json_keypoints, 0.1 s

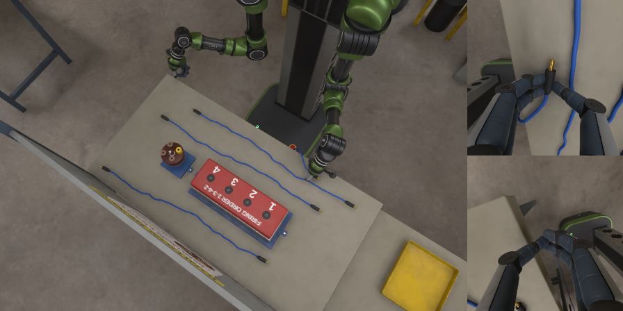R 331 -471 833, -2 1 -100, -98 20 2, 0, tips 0 -3 144, 12 6 146, -12 5 146. L 411 333 835, -3 1 -100, 99 -12 -3, 8, tips 0 18 143, 12 -7 146, -12 -7 145. Base. Camera 901 351 2313, -23 -23 -95, -57 82 -6
{"right": {"points": [333.3, -472.4, 953.1, 340.6, -473.0, 832.9, 321.1, -469.0, 833.3], "thumb": [0.0, -3.1, 144.5], "index": [11.5, 5.6, 146.2], "middle": [-11.5, 5.3, 146.0]}, "left": {"points": [414.1, 332.4, 955.3, 424.7, 331.4, 835.0, 397.0, 334.7, 835.7], "thumb": [0.0, 18.1, 143.4], "index": [11.5, -7.3, 145.6], "middle": [-11.5, -6.5, 145.4]}, "base": [0.0, 0.0, 0.000]}

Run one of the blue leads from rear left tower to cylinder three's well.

{"right": {"points": [333.7, -472.2, 953.0, 340.9, -472.9, 832.8, 321.3, -468.8, 833.3], "thumb": [0.0, -2.8, 144.0], "index": [11.5, 4.9, 146.0], "middle": [-11.5, 4.6, 146.2]}, "left": {"points": [413.6, 332.3, 950.7, 419.6, 331.3, 830.4, 399.7, 333.7, 831.1], "thumb": [0.0, -11.7, 127.5], "index": [11.5, 16.8, 132.5], "middle": [-11.5, 16.7, 132.3]}, "base": [-0.1, 0.1, 0.000]}
